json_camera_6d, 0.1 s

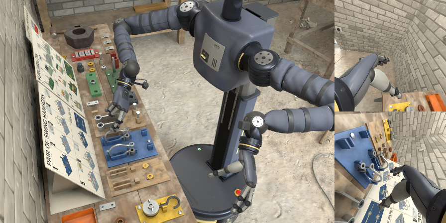R -230 30 1275, -67 69 29, 36 63 -68, 96, tips 15 -12 123, 24 105 124, 6 103 126, -10 40 66, -21 39 60. L 158 230 894, -75 64 18, -49 -71 50, 96, tips 15 12 123, 21 -106 124, 4 -106 125, -13 -107 122, -28 -104 102. Base. Camera 1025, 3 -72 -69
{"right": {"position": [-0.230, 0.030, 1.275], "rotation": [0.652, 0.350, 0.672, 0.362, 0.635, -0.682], "gripper": 0.096, "thumb": [0.015, -0.012, 0.123], "index": [0.024, 0.105, 0.124], "middle": [0.006, 0.103, 0.126], "ring": [-0.010, 0.040, 0.066], "little": [-0.021, 0.039, 0.060]}, "left": {"position": [0.158, 0.230, 0.894], "rotation": [-0.448, -0.289, -0.846, -0.489, -0.713, 0.503], "gripper": 0.096, "thumb": [0.015, 0.012, 0.123], "index": [0.021, -0.106, 0.124], "middle": [0.004, -0.106, 0.125], "ring": [-0.013, -0.107, 0.122], "little": [-0.028, -0.104, 0.102]}, "base": [0.000, 0.000, 0.000]}

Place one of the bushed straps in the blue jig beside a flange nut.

{"right": {"position": [-0.232, 0.029, 1.277], "rotation": [0.652, 0.350, 0.672, 0.362, 0.635, -0.682], "gripper": 0.089, "thumb": [0.015, -0.003, 0.124], "index": [0.024, 0.094, 0.125], "middle": [0.006, 0.094, 0.126], "ring": [-0.010, 0.041, 0.065], "little": [-0.021, 0.039, 0.060]}, "left": {"position": [0.158, 0.230, 0.894], "rotation": [-0.448, -0.289, -0.846, -0.489, -0.713, 0.503], "gripper": 0.096, "thumb": [0.015, 0.012, 0.123], "index": [0.021, -0.106, 0.124], "middle": [0.004, -0.106, 0.125], "ring": [-0.013, -0.107, 0.122], "little": [-0.028, -0.104, 0.102]}, "base": [0.000, 0.000, 0.000]}
